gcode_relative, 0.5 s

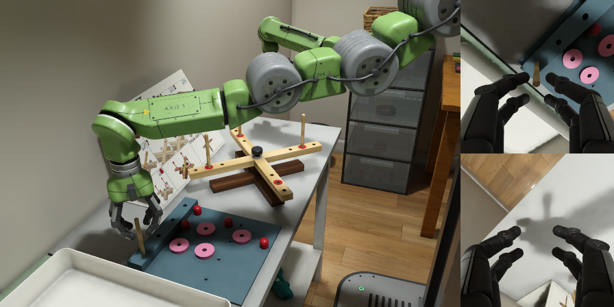R 557 -332 110, 0 0 -100, -72 70 0, 45, tips 19 -30 147, 18 30 147, -18 30 146, -18 -30 146. L 621 470 120, 0 0 -100, -75 -66 0, 22, tips 19 19 146, 18 -19 147, -18 -19 147, -18 19 147. Base. Camera 143 1050 703, 34 -80 -49, -93 -36 -5

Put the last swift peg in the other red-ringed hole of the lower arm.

T1 G91 G1 X0.0 Y0.0 Z0.0 A0.0 B0.0 C0.0 S44.8
T2 G91 G1 X0.7 Y0.9 Z-0.6 A0.0 B0.0 C0.0 S4.9
T2 M100 (thumb) 0.0 -6.3 0.0
T2 M100 (index) 0.0 7.3 0.1
T2 M100 (middle) 0.0 8.8 0.0
T2 M100 (ring) 0.0 -8.6 0.0
